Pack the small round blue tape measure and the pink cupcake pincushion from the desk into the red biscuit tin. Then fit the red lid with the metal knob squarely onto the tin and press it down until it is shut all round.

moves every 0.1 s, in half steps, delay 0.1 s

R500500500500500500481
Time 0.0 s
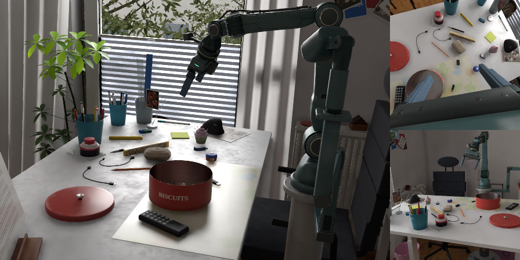C518 R500587621467587536541478589110

R513516511496498499500
R533540527489494496467
R551560540484492496500
R560570550487494500470
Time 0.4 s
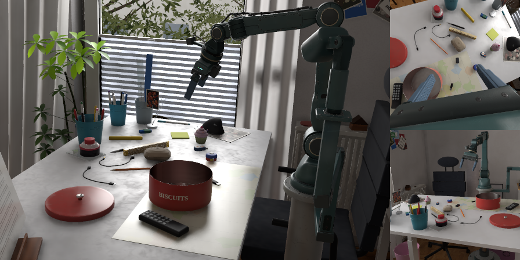C518 R506595626468590529537483591078

R561572555493498508500
R562574557499500515500
R561574559504502523500
R559572560507504528500
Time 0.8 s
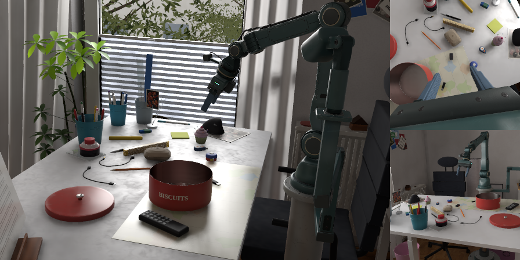C518 R517608636462588527537488592070

R558570558506506530500
R554564556506508530500
R548562554505506532500
R540568553505506532500
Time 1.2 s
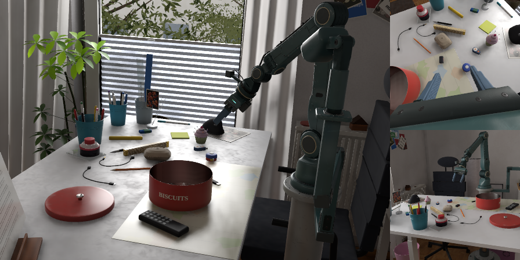C518 R528622648445577532543493590070

R530574552505506527500
R510582547503504520500
R491586537501502513500
R478578526
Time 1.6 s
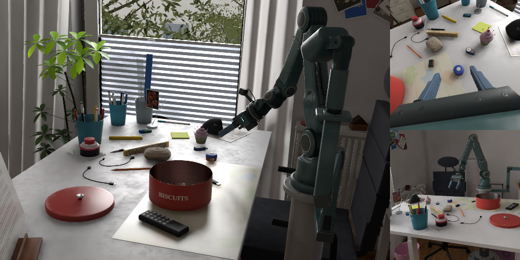C518 R533638658433565535546499589070

R477560517
R484534509
hold
hold
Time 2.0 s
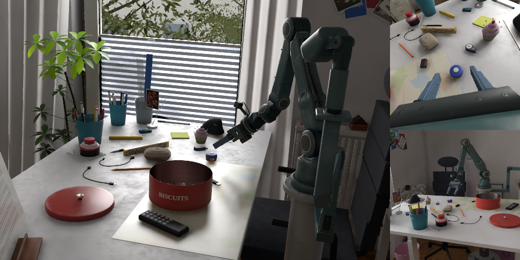C518 R529649661432564536546500589070

hold
hold
R487524506
R474548512
R469558514
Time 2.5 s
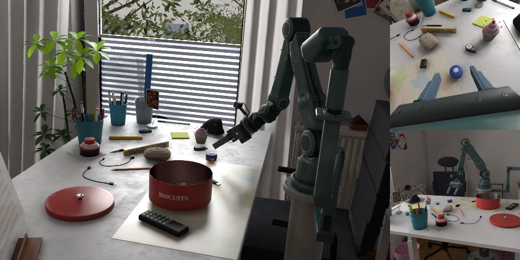C518 R527651662432565536547500589070

R472552513
R476546512
R479538509
R489520507
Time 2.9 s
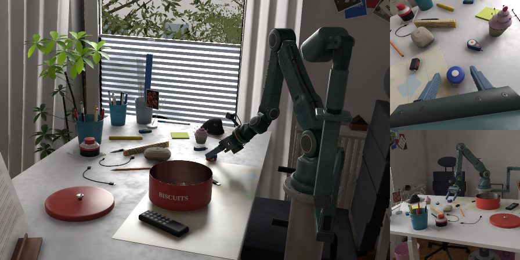C518 R522661664432565535546500589070

hold
R500500500
R500500500500500500471
hold
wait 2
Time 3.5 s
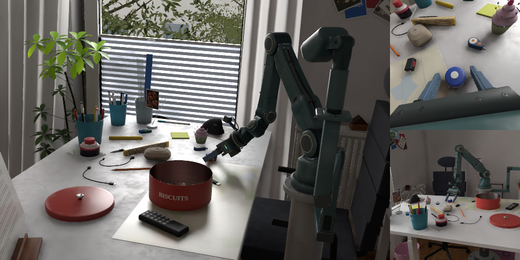C518 R521664665432565536546500589069

hold
hold
hold
hold
R500468500
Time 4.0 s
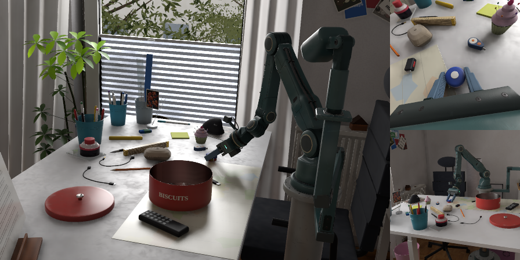C518 R521664665432565536547500589043

R498438495500498500500
R492424476500488500500
R485432454500476500500
R480448439499468497500
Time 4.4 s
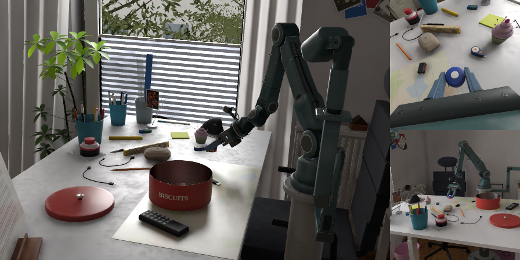C518 R519650660430565530539500592043

R478466434499464497500
R478478432499462497500
R479480430500462500500
R481480431500462500500
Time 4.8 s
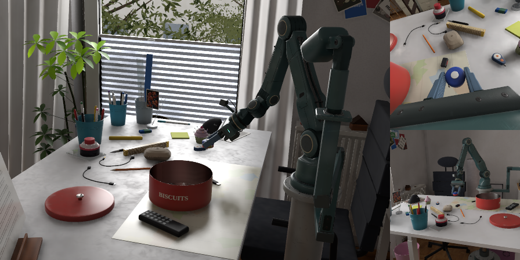C518 R515644646426566511514500599043

R480482433498462499500
R481482435499462497500
R481482435501464498500
R482480434501462498500
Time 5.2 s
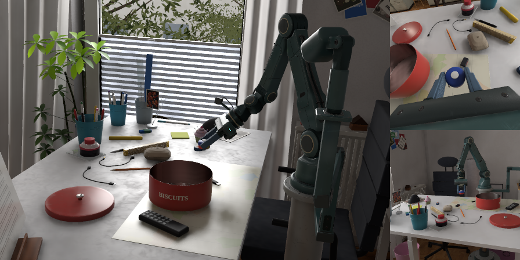C518 R511641633426567491488500599043

R484480434501462498500
R485482437501462498500
R485484437500464500500
R484486439498464499500
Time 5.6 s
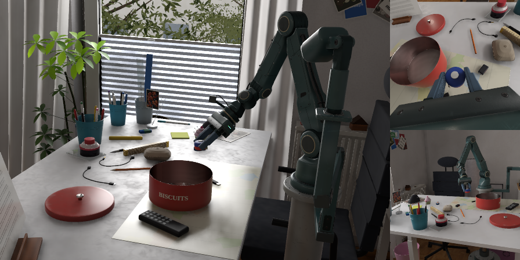C518 R508637621431568474465499594043

R485486437501462498500
R486488439501462498500
R487488438501462498500
R486492439500464500500
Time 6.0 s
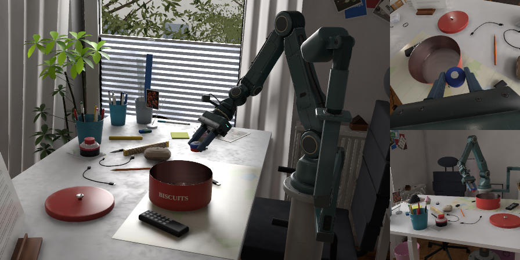C518 R505635608441569457441500581043

R487492438500464500500
R486494439501464498500
R486496439501462498500
R486500439501462498500
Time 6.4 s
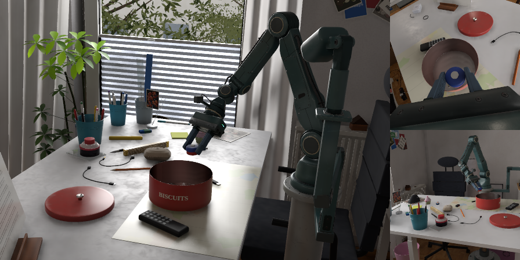C518 R502633594457570443420500560043

R488502440500462500500
R488504440502464501500
R489506443502466501500
R490506453500472500500
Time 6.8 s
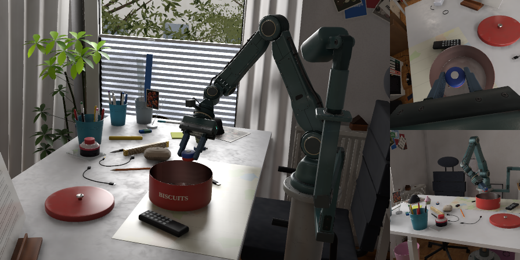C518 R500634583471570435408500540043

R493506467500478500500
R496504482500488500500
hold
R500500500500500500500
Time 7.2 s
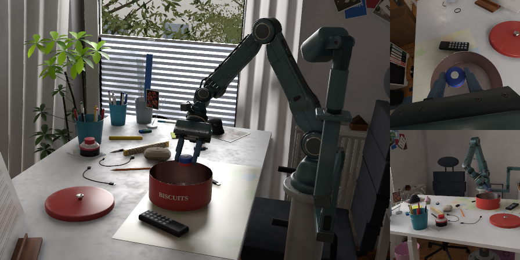C518 R499635577480571432404500528043

hold
R499504497
R494524483
R490550464
R488570457
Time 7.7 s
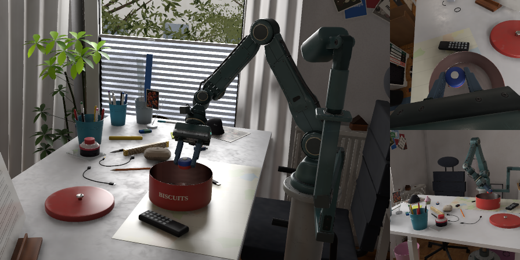C518 R497640573480571432404500528043

R489580460
R491582471
R495578483
R498564495
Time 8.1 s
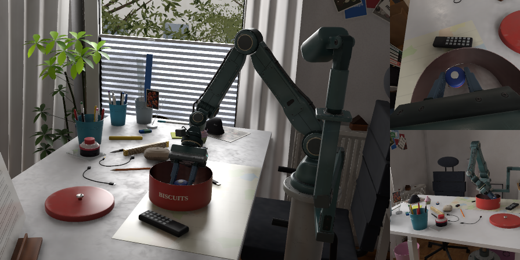C518 R496654567480571432404500528043

R501546498500500500514
R500522500
R500508500
hold
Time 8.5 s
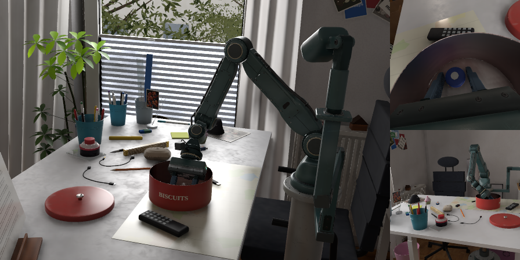C518 R496662567480570432404500528057

hold
hold
R500466504
R502432507
R505408515
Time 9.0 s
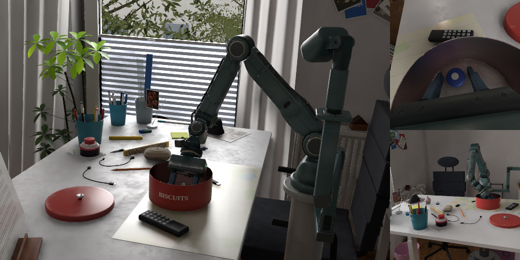C518 R496656568480571432404500528057

R507404522500502500500
R509408544500510500500
R513424562498520499503
R517454575497530501500
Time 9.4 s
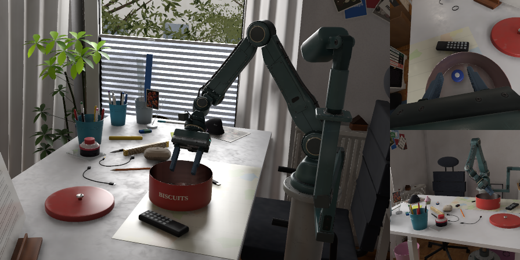C518 R497639574477571433405500532057

R516478578497536501504
R515492580497540501500
R513496580497538501500
R515496580497538503500
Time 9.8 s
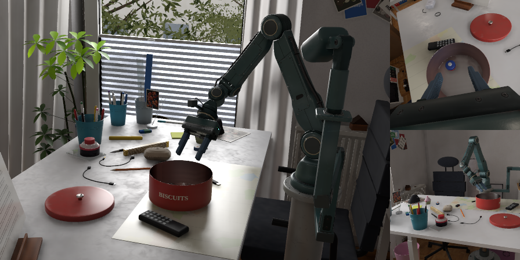C518 R501634590460569440417500556061

R514496578497538503503
R516496578497540501500
R515496580499538502500
R515496580499538502500
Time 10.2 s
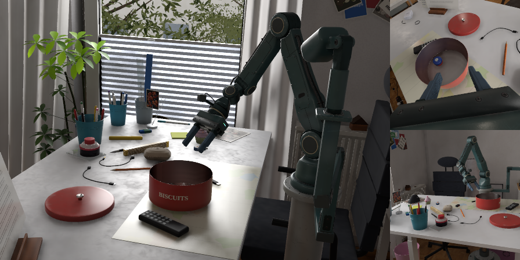C518 R504633609442567454438500578064

R515496580499538502503
R517498581499540502500
R518498584499540504500
R518496584499538504500
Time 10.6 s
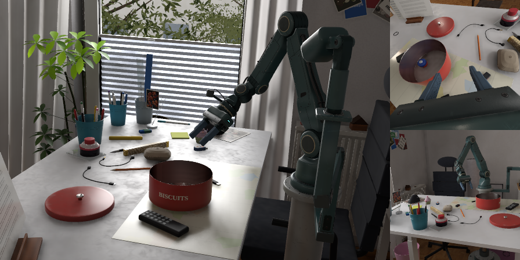C518 R507633623431566469459500591067

R518494584499538504503
R519494586499538502500
R521496587501538503500
R522496591501540503500
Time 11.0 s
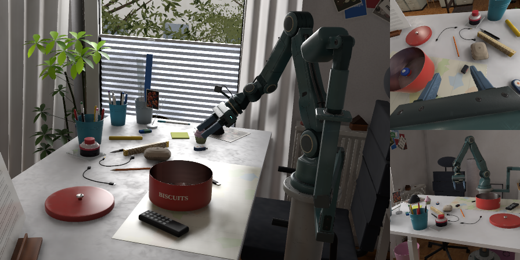C518 R511632641424564488485501599070

R522496591500540504504
R523496594500538504500
R524496596500538504500
R526494597501540503500
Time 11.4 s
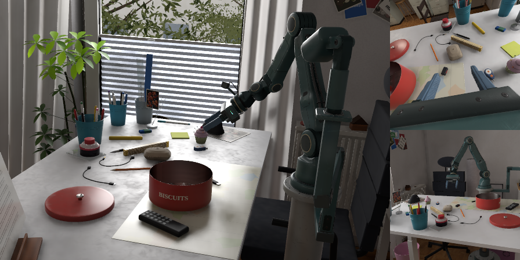C518 R516630663422561512516500599074

R528494598501540503504
R528494602501538503500
R528496602501538503500
R526502608503538503500
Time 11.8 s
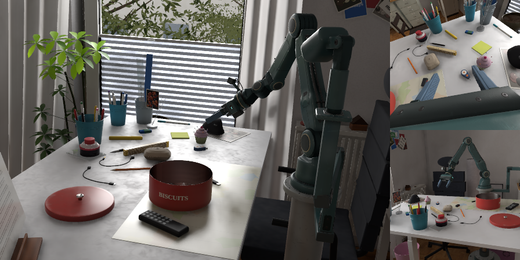C518 R521629681426560531539500592078

R520514608503536503500
R503542595503528503500
R482564577501520503503
R474568548
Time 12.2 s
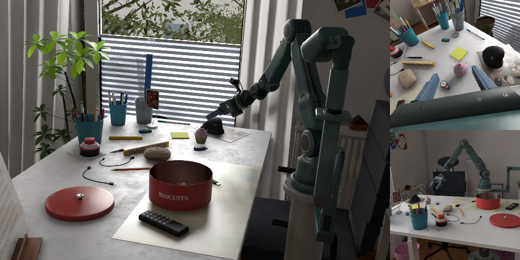C518 R523637703434557549560501580078

R475556527
R485534512
hold
hold
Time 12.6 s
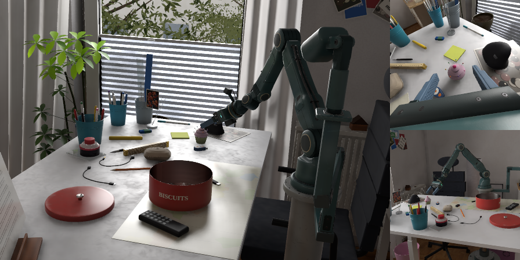C518 R520644707435557550561500579081

hold
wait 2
R488524508
R474546518
R469556520
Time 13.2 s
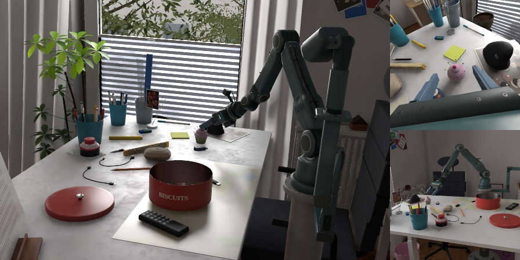C518 R517649709435557549561500580081

R473550520
R476544519
R479536516
R488520508
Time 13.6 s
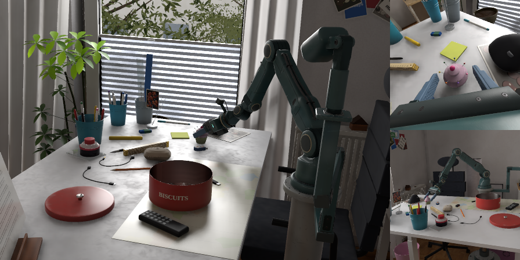C518 R512658712435557549561500580081

hold
hold
R500500500500500500475
R500500500
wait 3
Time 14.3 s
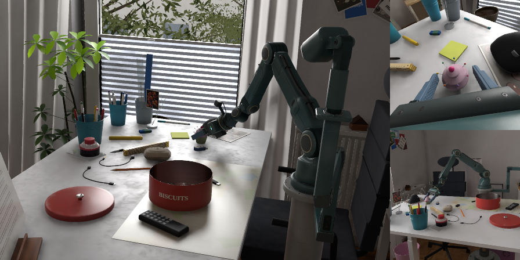C518 R511659713435557550561500580068

hold
hold
hold
R501468498
R498436493
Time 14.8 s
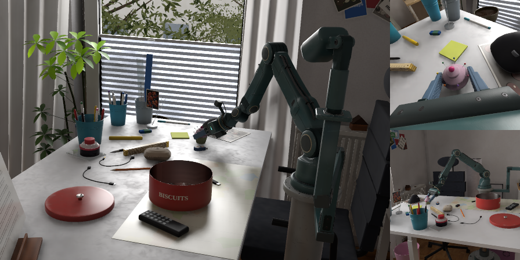C518 R512657713435557549561500580058

R494422470500498500500
R488434440501494498500
R483452413500490500500
R481472397500488500500
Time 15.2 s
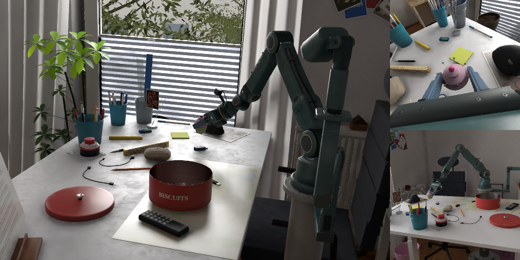C518 R510644704434557548559500581058

R478480387500486500500
R478482387500486500500
R480482388500486500500
R479482385500484500500
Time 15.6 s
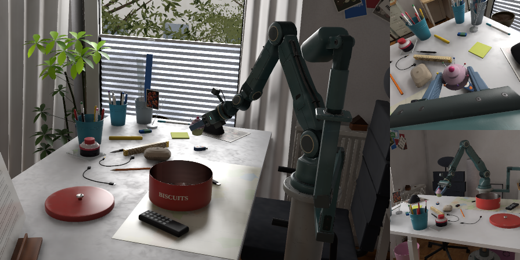C518 R505640679429557541550500587058

R478482387500482500500
R479482385500480500500
R479482385500480500500
R479484385498478499500
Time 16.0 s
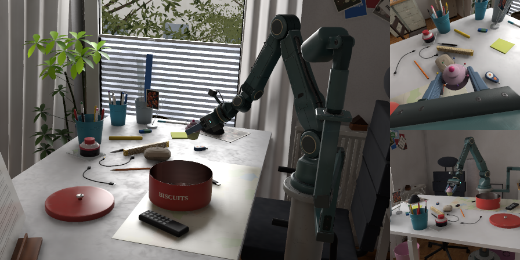C518 R502636658425557533539499592058

R480484388497478501500
R480484386499476502500
R479484383500476500500
R477486383500474500500
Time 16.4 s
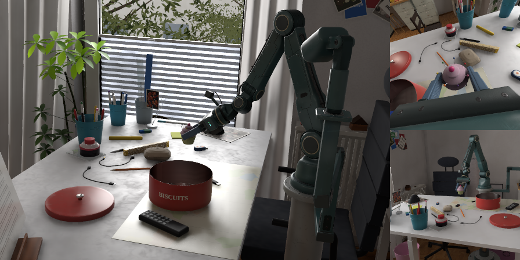C518 R497633634420557520524500597058

R479488383500474500500
R480490382500472500500
R479494383498472499500
R480496382498472499500
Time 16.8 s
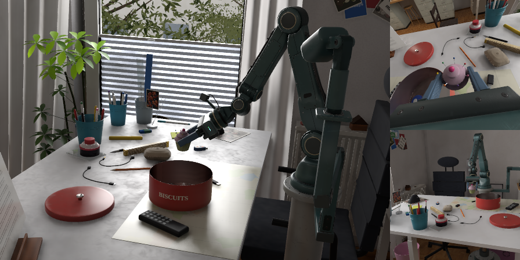C518 R493631610418557505506499600058

R481498384500472500500
R482500387500472500500
R486502405500478500500
R490502430499484502500
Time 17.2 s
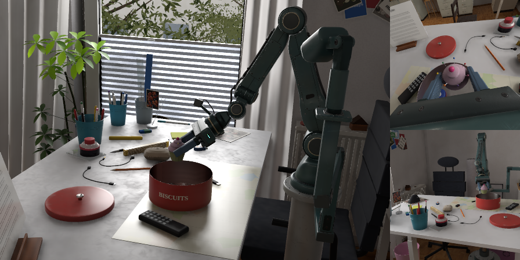C518 R489631587419558489487500599058

R494500464499490502500
hold
hold
hold
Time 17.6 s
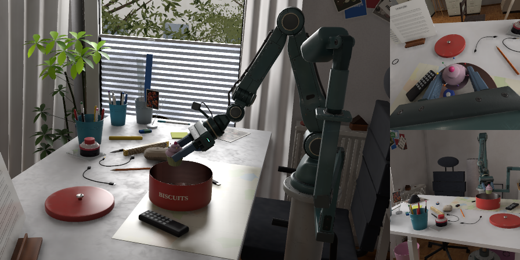C518 R488631580419557485481500598058

hold
R484526496
R470554495
R464576493
R470580493
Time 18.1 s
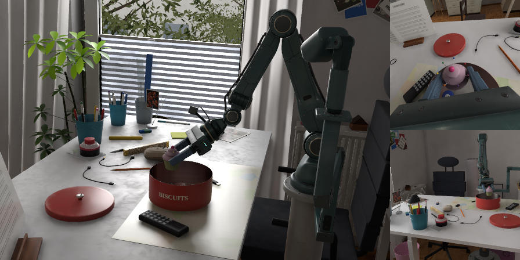C518 R484638580419557485481500598058

R478582496
R488580498
R496562500
R498544499500500500514
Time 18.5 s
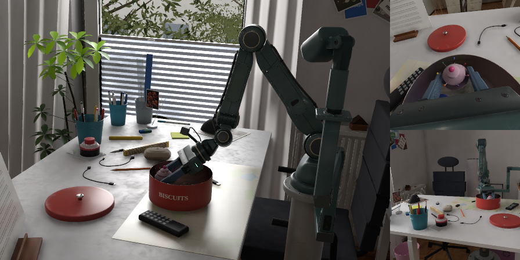C518 R480654579419557485481500598058

R500522500
hold
hold
hold
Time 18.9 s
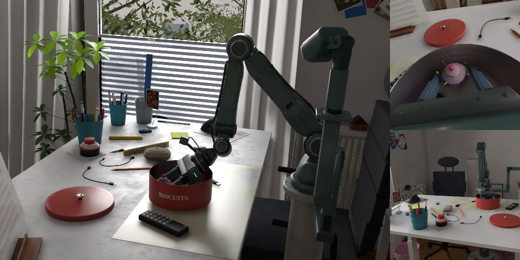C518 R480658579419557485481500598072

R500500500
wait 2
R504470501
R507440503
R516418504
R518414503500500500496
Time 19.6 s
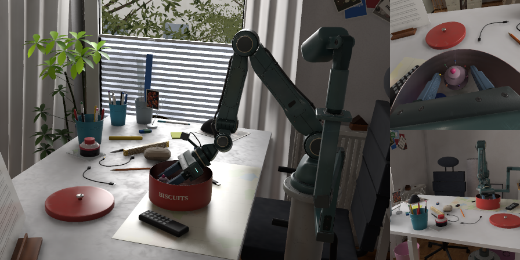C518 R481652579419557485481500598072

R501416498500496500500
R471426491500490500491
R435448485500486500500
R411472480500484500487
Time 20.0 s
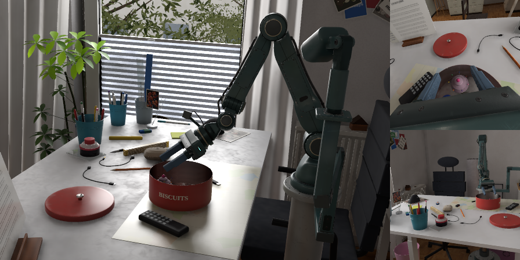C518 R481636578420557482478500598070

R400488478501484498500
R398488477500484500494
R400486478500484500500
R401490478499486502496
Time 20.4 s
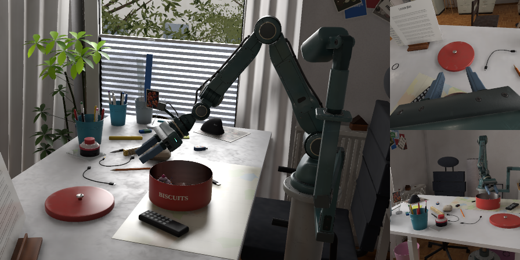C518 R461631574423558473467500594051

R400502476499488502500
R405520473500488500500
R416544473500492500500
R434560478500496500500
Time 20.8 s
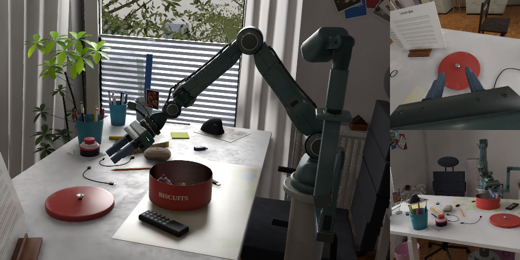C518 R441632569426558466458500591047

R454560481
R471550487
R488526493499500502500
R496510499
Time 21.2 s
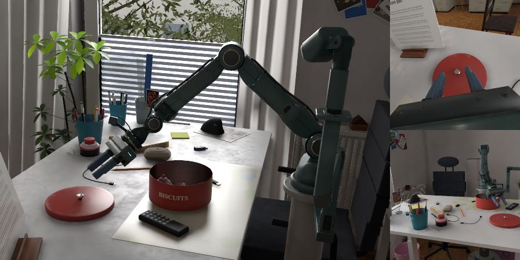C518 R430644565427558465456500590047

hold
hold
R486524493
R470546484
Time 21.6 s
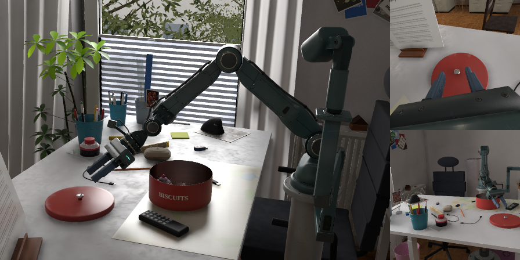C518 R430644565426557464456500590047

R465558480
R468552484
R473546488
R476536489
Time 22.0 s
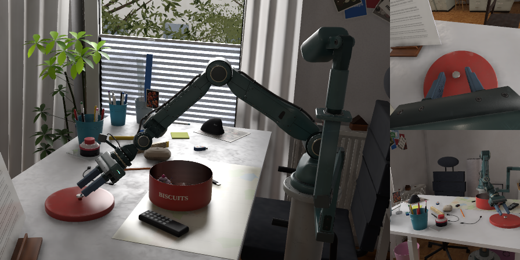C518 R423656561426557464456500590047

R486522493
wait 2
R500500500500500500460
R500500500500500500460
R500500500500500500460
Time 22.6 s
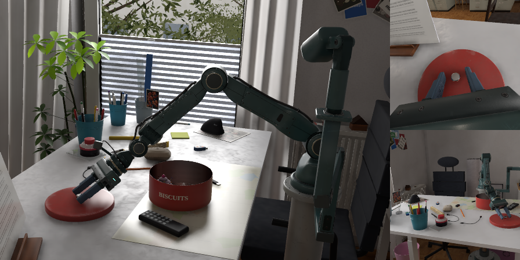C518 R420660560426557464456500590047

hold
R499500502500500500468
hold
hold
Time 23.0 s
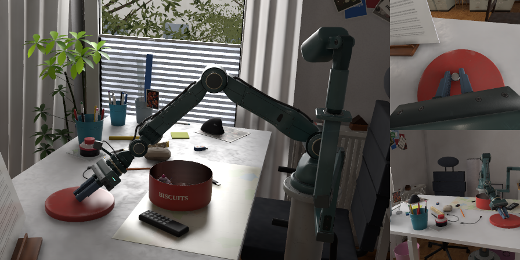C518 R420660560426557464456500590020

hold
R502470501
R504438501
R512414509
R525414520500498500500
